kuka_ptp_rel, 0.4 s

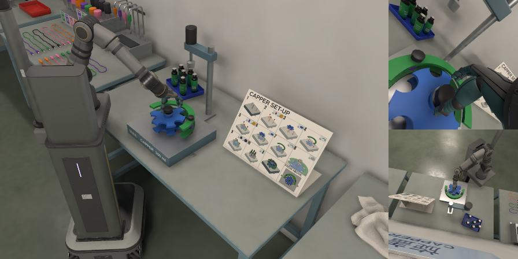R joints 112 16 0 117 55 35 -95, -6 -416 172, 0 0 -100, 50 -87 0, 74, tips 14 -6 104, 20 81 106, 5 80 105. Torso joints 586. Base. Camera -1281 -449 1082, 77 -5 -63, -5 -100 1

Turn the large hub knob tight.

PTP_REL {A1 0.44, A2 -0.87, A3 -0.22, A4 1.07, A5 0.19, A6 0.29, A7 -0.76}
GRIP(31.9)
SET_thumb({thumb_x 0.4, thumb_y 17.9, thumb_z -0.4})
SET_index({index_x -0.7, index_y -9.1, index_z 0.8})
SET_middle({middle_x -0.1, middle_y -7.8, middle_z 0.0})
